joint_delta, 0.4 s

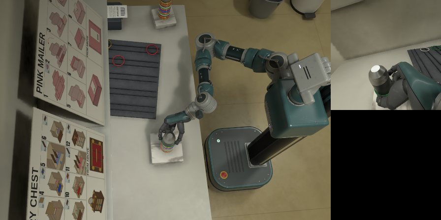R joints 62 37 -71 126 23 -71 123, 526 60 131, 27 71 -65, 94 -35 0, 36, tips 16 12 124, 15 82 126, 6 43 68, -10 42 59, -22 40 55. Torso joints 622. Base. Camera 687 458 1514, -11 -36 -93, -99 10 8

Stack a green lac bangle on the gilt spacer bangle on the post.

R499506502504502501499499t500499500i500500500m500500500r500500500l501499500
